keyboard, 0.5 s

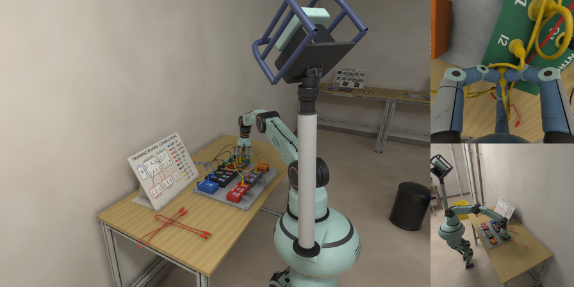R 183 781 1597, -1 100 0, -81 -1 59, 8, tips 0 -11 132, 11 5 132, -11 6 132. Base. Camera 1661, 0 39 92, 100 0 0

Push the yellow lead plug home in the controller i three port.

> r6 x8 thumb 0 1 -1 index -1 -1 -1 middle 2 -1 -2
